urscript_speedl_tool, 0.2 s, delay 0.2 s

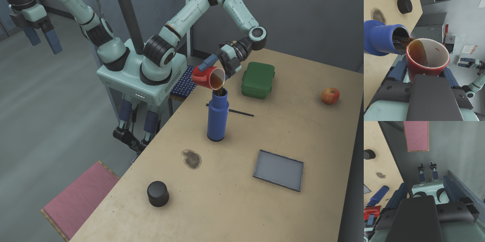R -446 399 677, 0 100 0, -86 0 51, 94. L 67 558 686, -81 38 -44, -44 -90 4, 78. Camera 845, -3 76 65, 100 4 0

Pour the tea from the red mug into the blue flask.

speedl(in_tool([0.000, 0.000, 0.000, 0.00, 0.00, 0.00]), a=5) # right
rq_move(0) # right
speedl(in_tool([0.011, 0.006, -0.005, -0.08, -0.08, -0.25]), a=5) # left
rq_move(66) # left
